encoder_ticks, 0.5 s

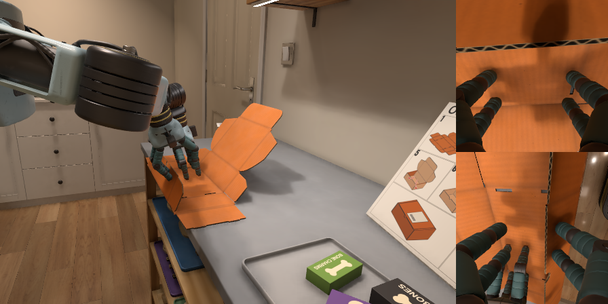R joints 74 40 -90 120 55 -77 -96, 443 -70 70, 34 13 -93, -94 3 -34, 53, tips 18 -35 131, 19 34 131, -19 32 131, -19 -35 131. L joints 59 23 -74 93 50 -87 -29, 501 48 22, 24 -1 -97, 7 100 0, 76, tips 18 45 131, 19 -47 131, -19 -46 131, -19 46 131. Torso joints 691. Base. Camera 261 -812 335, 38 88 -28, 92 -38 3
2890,2508,1026,3418,2678,1176,951,53,18,-35,131,19,34,131,-19,32,131,-19,-35,131,2716,2309,1205,3109,2611,1053,1722,76,18,45,131,19,-47,131,-19,-46,131,-19,46,131,691,0,0,2048

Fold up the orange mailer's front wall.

2868,2640,1046,3471,2822,1195,864,88,18,-55,131,19,56,131,-19,55,131,-19,-54,131,2707,2316,1201,3110,2605,1068,1723,74,20,47,132,19,-43,132,-19,-46,131,-19,46,131,690,0,0,2048
